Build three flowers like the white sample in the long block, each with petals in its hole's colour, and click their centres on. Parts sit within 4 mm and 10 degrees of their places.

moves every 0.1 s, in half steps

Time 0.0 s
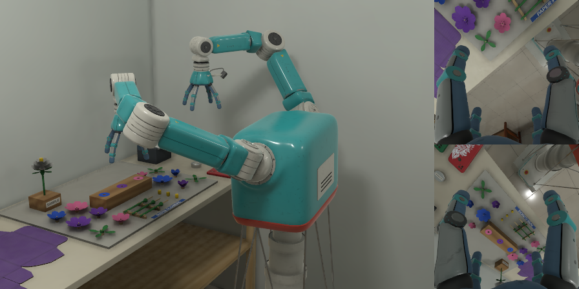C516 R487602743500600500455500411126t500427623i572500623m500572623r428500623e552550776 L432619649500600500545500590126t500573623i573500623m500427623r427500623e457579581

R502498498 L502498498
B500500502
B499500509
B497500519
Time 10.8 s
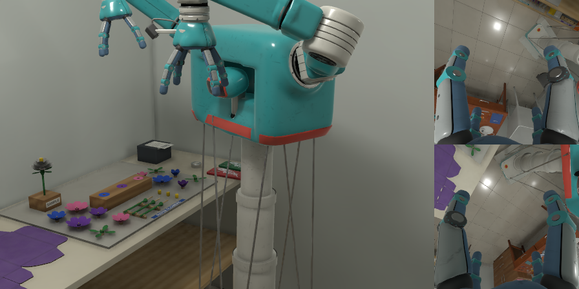C516 R442536608521597493579479442126t500427623i572500623m500572623r428500623e423489685 L490543522500600500443500582126t500573623i573500623m500427623r427500623e556517509

R539530476480464476500e479532492
R543530475476462476500e479534492
R547528474472460473500e475544492
R549524474468460472500e473550491
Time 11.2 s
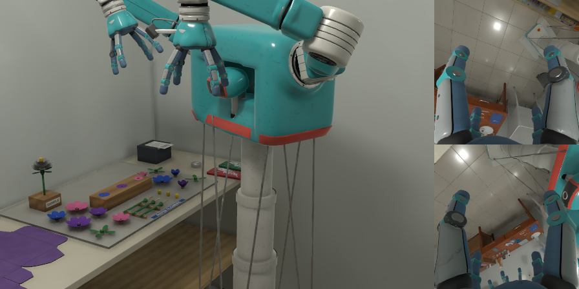C516 R452542602543589484584454473126t500427623i572500623m500572623r428500623e418498683 L490543522500600500443500582126t500573623i573500623m500427623r427500623e556517509

R551520474464462472500e473556493
R553516477458464471500e472560495
R551510476454466470500e474564500
R548502478450470469500e476568500
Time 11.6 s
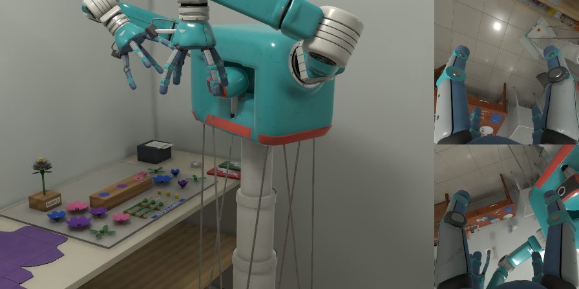C516 R464545596568569474573433513126t500427623i572500623m500572623r428500623e413511682 L490543522500600500443500582126t500573623i573500623m500427623r427500623e556517509

R544496477445476468500e477574502
R538490478440482470500e478580508
R532486479438488471500e482584509
R521480481436494473500e488580510
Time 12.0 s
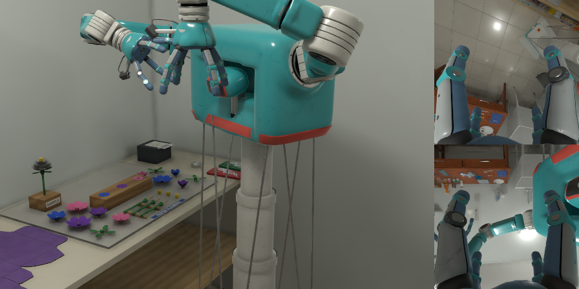C516 R472542591584535459554434552126t500427623i572500623m500572623r428500623e408528683 L490543522500600500442500582126t500573623i573500623m500427623r427500623e556517509

R509474481435504477500e489586514
R497472483435514479500e494588521
R484472487436522481500e500590526
R471478489440530484500e505594527
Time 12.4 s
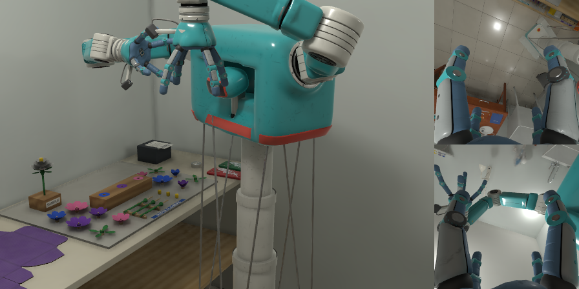C516 R470536587580498440553457573126t500427623i572500623m500572623r428500623e407546687 L490543522500600500443500582126t500573623i573500623m500427623r427500623e556517509

R457480491443538488500e511592530
R444488495448546493500e519594534
R433496501456552497500e524592539
R424506507465558500500e529588542
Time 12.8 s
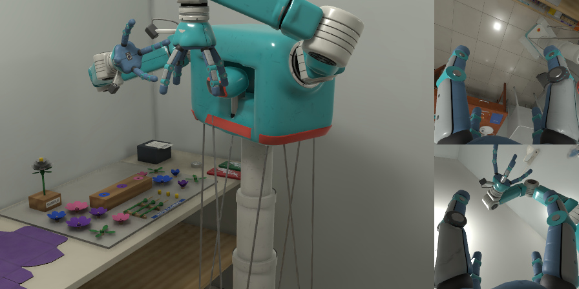C516 R455534585554469422576479561126t500427623i572500623m500572623r428500623e410566694 L490543522500600500443500582126t500573623i573500623m500427623r427500623e556517509

R415520512475562504500e535584546
R408536519485566506500e544586550
R400554528497570504500e552586553
R394576537512568502500e559580559
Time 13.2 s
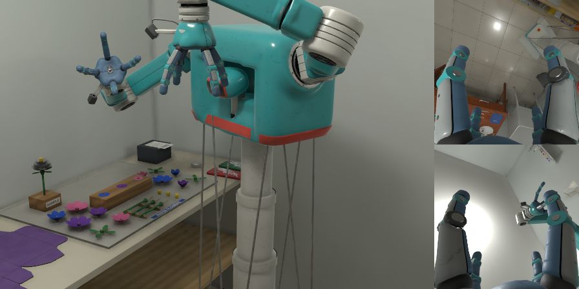C516 R432544589510464407597484517126t500427623i572500623m500572623r428500623e420584706 L490543522500600500442500582126t500573623i573500623m500427623r427500623e556517509

R395600547525564496500e565572562
R401624558537560486500e570564563
R409644572543556475500e574558563
R422660588546550465500e577548562
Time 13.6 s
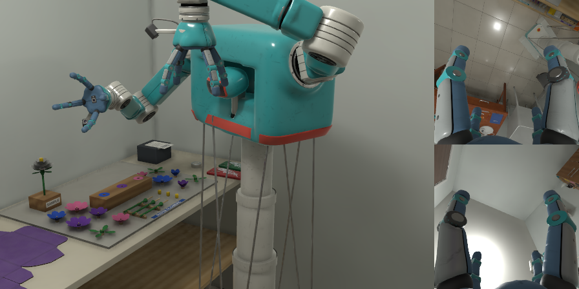C516 R410574603467495406591474469126t500427623i572500623m500572623r428500623e434598720 L490543522500600500443500582126t500573623i573500623m500427623r427500623e556517509

R440670603550548458500e579540562
R460674617550546454500e581530558
R482672631551544450500e582524557
R506664643551540450500e582516555
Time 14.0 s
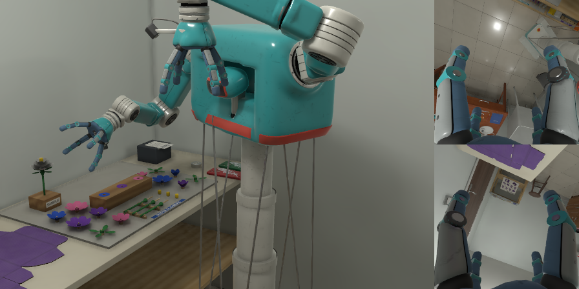C516 R402614630445545429563466430126t500427623i572500623m500572623r428500623e452605733 L490543522500600500443500582126t500573623i573500623m500427623r427500623e556517509

R527650649549538452500e580510552
R543632651549534453500e579504548
R555614651546530455500e578500542
R564592647544526457500e577496535
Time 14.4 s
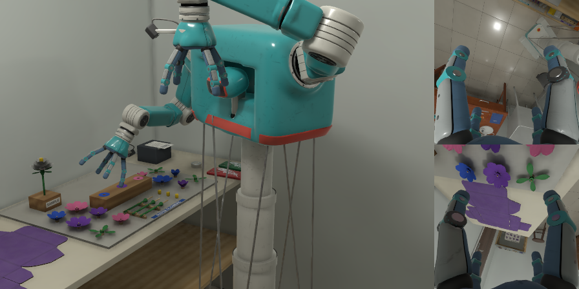C516 R412643664455582465533479408126t500427623i572500623m500572623r428500623e470606745 L490543522500600500443500582126t500573623i573500623m500427623r427500623e556517509

R567574641539522460500e577496527
R565554629533516463500e576498519
R555536609524510468500e570500508
R539522582513502474500e559502498
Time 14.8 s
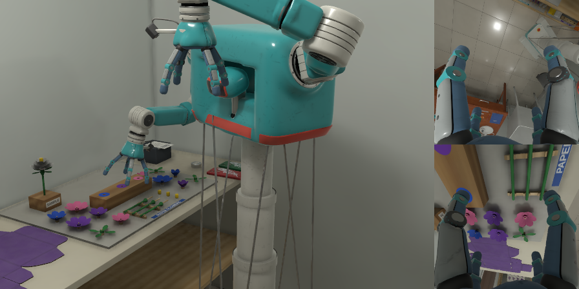C516 R425654691477596488521493402126t500427623i572500623m500572623r428500623e487605750 L490543522500600500443500582126t500573623i573500623m500427623r427500623e556517509

R526512561505498481500e550504492
R518506550500498488500e542506491
R513504541497498491500e536506490
R510502534497496493500e530504489
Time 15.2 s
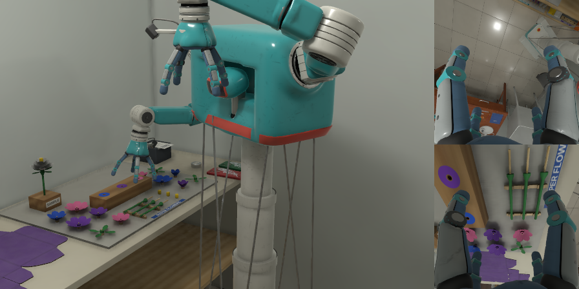C516 R429656701486598487522490403126t500427623i572500623m500572623r428500623e497606748 L490543522500600500443500582126t500573623i573500623m500427623r427500623e556517509

R507500530497496495500e526504488
R508500526496498497500e524504490
R506500521496498497500e522502492
R505498517496498499500e515502492
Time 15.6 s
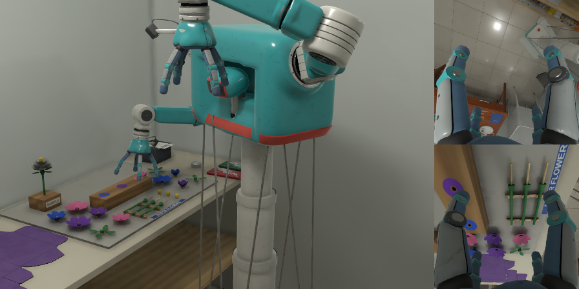C516 R431656706489598483524487404126t500427623i572500623m500572623r428500623e502607746 L490543522500600500443500582126t500573623i573500623m500427623r427500623e556517509

R504498513e513502494
R505498509498498500500e509500495
R503498507
hold
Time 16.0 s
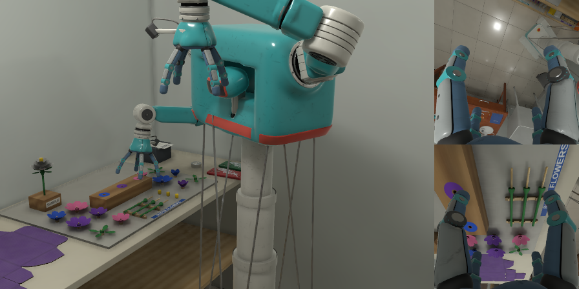C516 R431657708489598482525485404126t500427623i572500623m500572623r428500623e504607745 L490543522500600500443500582126t500573623i573500623m500427623r427500623e556517509

hold
hold
hold
hold
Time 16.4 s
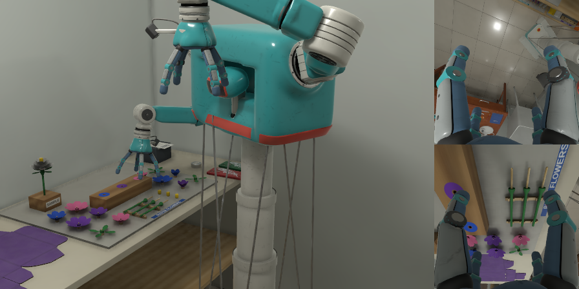C516 R431657708489598482525485404126t500427623i572500623m500572623r428500623e504607745 L490543522500600500443500582126t500573623i573500623m500427623r427500623e556517509

R500496500
hold
R500496500
hold
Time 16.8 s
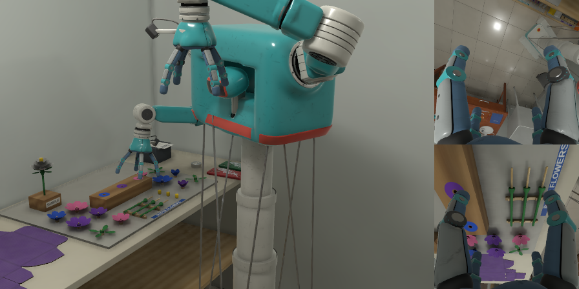C516 R431656708489598482525485404126t500427623i572500623m500572623r428500623e504607745 L490543522500600500443500582126t500573623i573500623m500427623r427500623e556517509

hold
R502506500t500504500i496500500m500496500r504500500
R502518500t500512500i488500500m500488500r512500500
R502536500t500512500
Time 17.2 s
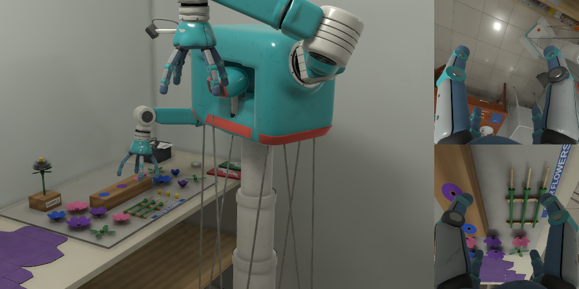C516 R431659708489598482525485404116t500435624i564500624m500564624r436500624e504607745 L490543522500600500443500582126t500573623i573500623m500427623r427500623e556517509

R502550502t500510499i490500499m500490499r510500499
R502556502t500506499i490500499m500490499r510500499
R502554502t500505500i489500500m500489500r511500500e503512482
R502540502t500505500i488500500m500488500r512500500
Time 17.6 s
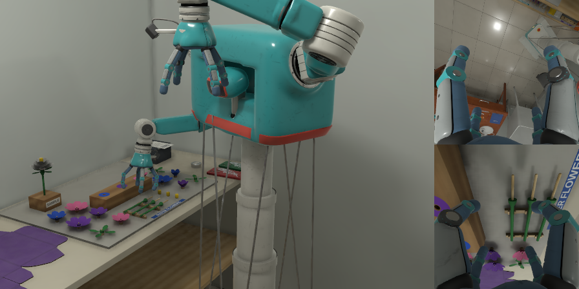C516 R431672708489598482525485404095t500444623i552500623m500552623r448500623e505608742 L490543522500600500443500582126t500573623i573500623m500427623r427500623e556517509

R502522500t500506500i487500500m500487500r513500500
R500508500t500507500i488500500m500488500r512500500
Rt500508500i488500500m500488500r512500500
R500498500t500509500i488500500m500488500r512500500
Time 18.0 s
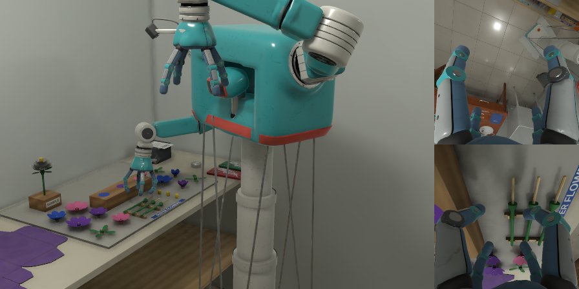C516 R431674708489598482525485404072t500453623i538500623m500538623r462500623e505609741 L490543522500600500443500582126t500573623i573500623m500427623r427500623e556517509

Rt500509500i488500500m500488500r512500500
Rt500512500i488500500m500488500r512500500
Rt500512500i488500500m500488500r512500500
Rt500512500i489500500m500489500r511500500
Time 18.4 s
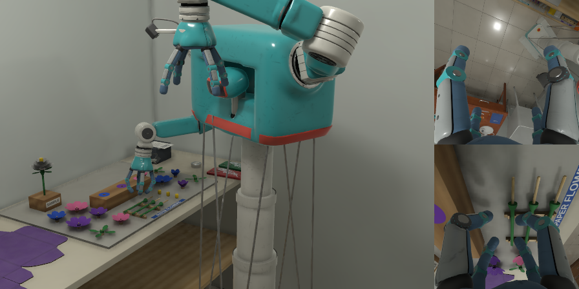C516 R431674708489598482525485404045t500467623i524500623m500524623r476500623e505609741 L490543522500600500443500582126t500573623i573500623m500427623r427500623e556517509

Rt500512500i494500500m500494500r505500500
Rt500512500i496500500m500496500r504500500
Rt500503499i493500498m500493498r507500498
Rt500512494i479500489m500479489r522500489
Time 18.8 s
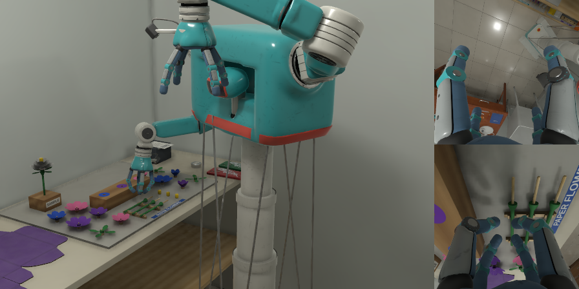C516 R431674708489598482525485404026t500478623i517500622m500517622r483500622e505609741 L490543522500600500443500582126t500573623i573500623m500427623r427500623e556517509

R500500498t500503500i499500500m500499500r501500500
R500504490t500500501i503500501m500503501r497500501
R495512479500498500500t500496503i509500505m500509505r491500505
R493520468t500499500i502500501m500502501r498500501
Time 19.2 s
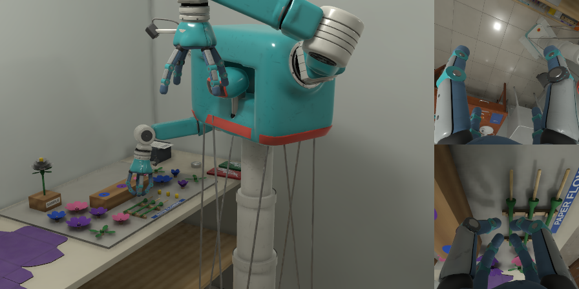C516 R431676704489598482526485404023t500480623i516500622m500516622r484500622e504610740 L490543522500600500443500582126t500573623i573500623m500427623r427500623e556517509

R494526466502498500500
R495526471500496500500t500501500i501500500m500501500r499500500
R497524481i499500500m500499500r501500500
R499520494500500500500
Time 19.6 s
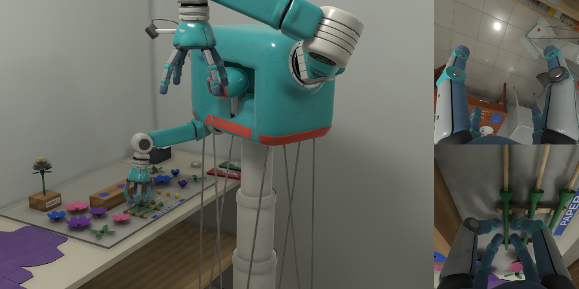C516 R430682699490598482527485405022t500481623i516500622m500516622r484500622e501613736 L490543522500600500443500582126t500573623i573500623m500427623r427500623e556517509

R502514500
Rt500501501i502500501m500502501r498500501
Rt500502501i503500501r497500501
R500498500
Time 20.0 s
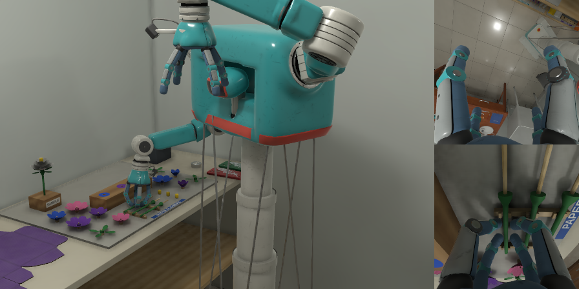C516 R430683699490598482527485405022t500482623i517500623m500517623r483500623e501613735 L490543522500600500443500582126t500573623i573500623m500427623r427500623e556517509

Rt500501500
R500500500t500506500i495500500m500495500r505500500
R500502500i495500500
R498502500t500505500i495500500m500495500r505500500
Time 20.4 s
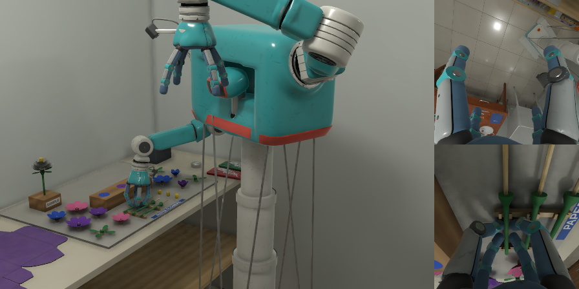C516 R429684699490598482527485405014t500487624i514500623m500513623r486500623e501613735 L490543522500600500443500582126t500573623i573500623m500427623r427500623e556517509

Rt500502499i497500499m500497499r503500499
hold
hold
Rt500501499
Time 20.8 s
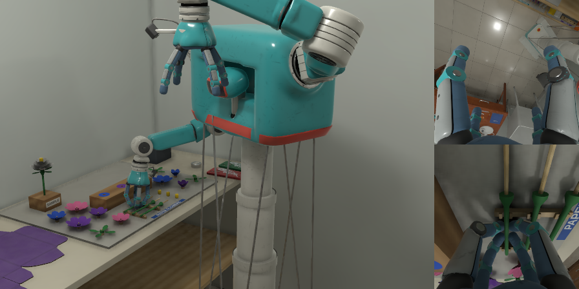C516 R429684699490598482527485405012t500487623i513500623m500512623r487500623e500613735 L490543522500600500443500582126t500573623i573500623m500427623r427500623e556517509

hold
R502494502
R502482502
R500466502502498500500e506496503
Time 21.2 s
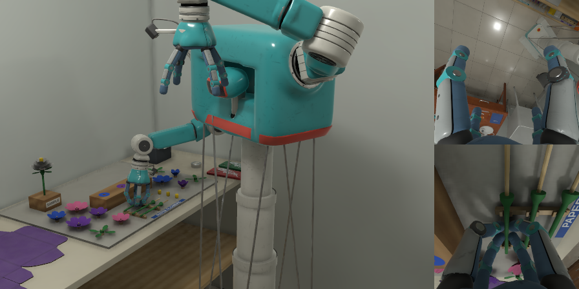C516 R429682699490598482527486405012t500488623i513500623m500512623r487500623e501613735 L490543522500600500443500582126t500573623i573500623m500427623r427500623e556517509

R499452504506496501500r501500499
R501448508511490504500
R500452514519484507500
R499462518525480508500m500498499
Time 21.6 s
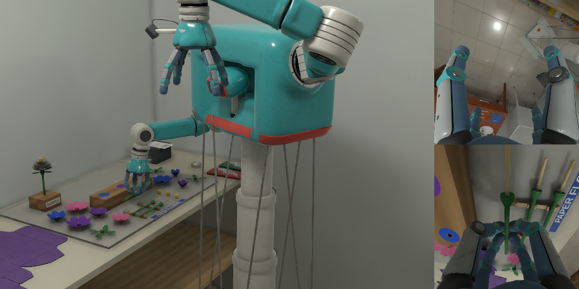C516 R429671702487599492536498407012t500488623i513500623m500512623r487500623e501611739 L490543522500600500443500582126t500573623i573500623m500427623r427500623e556517509

R499468520527478509500
R501470520527476509500
R500472522529476509500
R500474522529478509500
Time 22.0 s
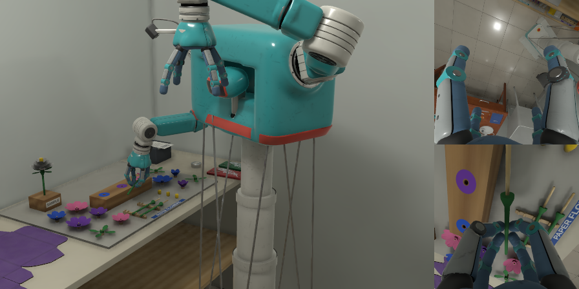C516 R429666707479597511551520417011t500488623i512500623m500512623r487500622e499608744 L490543522500600500443500582126t500573623i573500623m500427623r427500623e556517509

R500476522527478509500e495490517
R500476522527478509500e497490518
R498478524527478509500e495486519
R498480524527478509500i499500499
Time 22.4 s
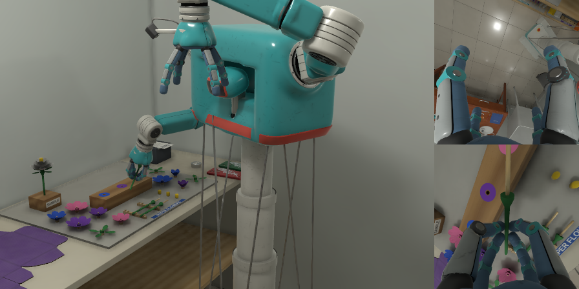C516 R428661713470592526562540432011t500488623i512500623m500512623r487500622e498606748 L490543522500600500443500582126t500573623i573500623m500427623r427500623e556517509

R500480524527478509500
R502482525527478509500
R500484526527476509500
R500486526527476509500
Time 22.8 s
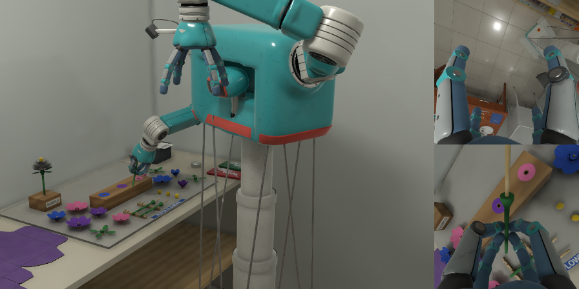C516 R428657719458583537569556454011t500488623i512500622m500512623r487500622e496602753 L490543522500600500443500582126t500573623i573500623m500427623r427500623e556517509

R499488528527478509500
R499488528527478511500
R499490528527478511500
R501492531527478509500
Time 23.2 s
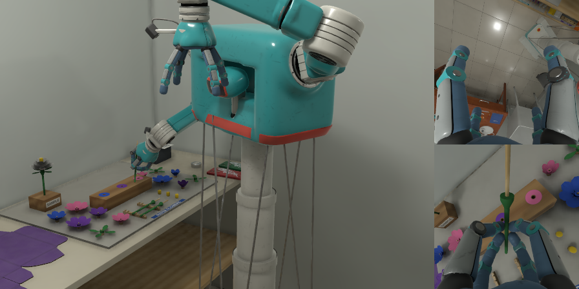C516 R427655725445570545570568479011t500488623i512500622m500512623r487500622e496597759 L490543522500600500443500582126t500573623i573500623m500427623r427500623e556517509

R499492530527478509500
R499494530527478509500
R501496531527478509500
R501498531527476509500
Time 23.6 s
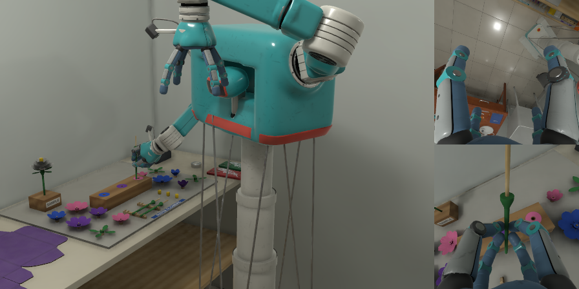C516 R427654732432556548566575505011t500488623i512500622m500512623r487500622e495592763 L490543522500600500443500582126t500573623i573500623m500427623r427500623e556517509

R501500533527478509500
R498500534527478509500
R498502534527478509500
R498502536527478511500
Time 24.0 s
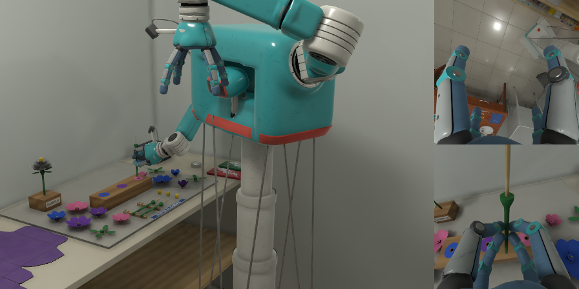C516 R426655739421541545558575532011t500488623i512500622m500512623r487500622e494588766 L490543522500600500443500582126t500573623i573500623m500427623r427500623e556517509

R500504535527478511500
R500504535527478509500
R499504532525480506500
R500502526519484505500
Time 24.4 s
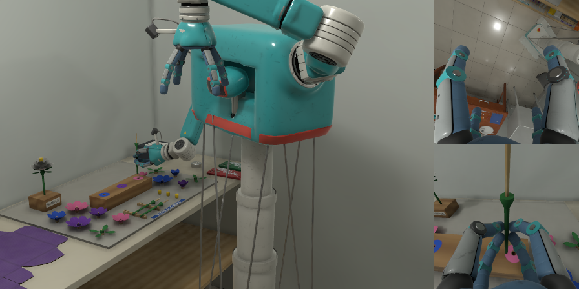C516 R425656747412528539546570554011t500488623i512500622m500512623r487500622e493585768 L490543522500600500443500582126t500573623i573500623m500427623r427500623e556517509

R499500518513488504500
R500500512508494503500i500499500
hold
hold
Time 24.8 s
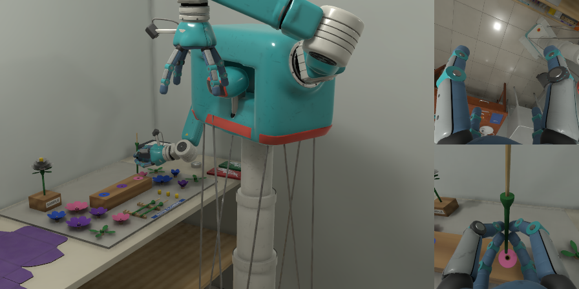C516 R425656749410524536542568560011t500488623i513500622m500512623r487500622e492584769 L490543522500600500443500582126t500573623i573500623m500427623r427500623e556517509

R500498500500500500500m500499499
hold
R500500500i499500500
R500504502499500496500
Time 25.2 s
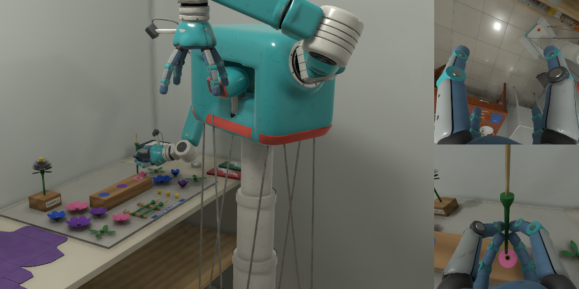C516 R425656749410524536542568559011t500488623i513500622m500512622r487500622e492584769 L490543522500600500443500582126t500573623i573500623m500427623r427500623e556517509

R497510504497500491500
R497516506498500489500
R497518504497500491500
R500516502
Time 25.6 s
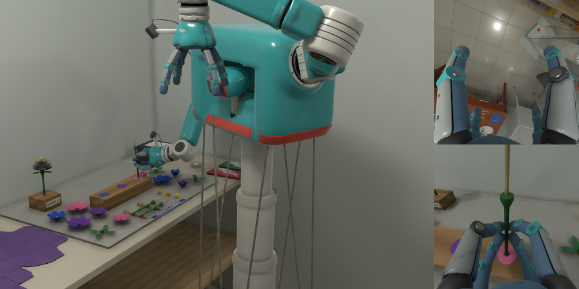C516 R424660749412531535547567558011t500488623i512500623m500512622r487500622e491584769 L490543522500600500443500582126t500573623i573500623m500427623r427500623e556517509

R500510502498500498500
hold
R500500500
hold
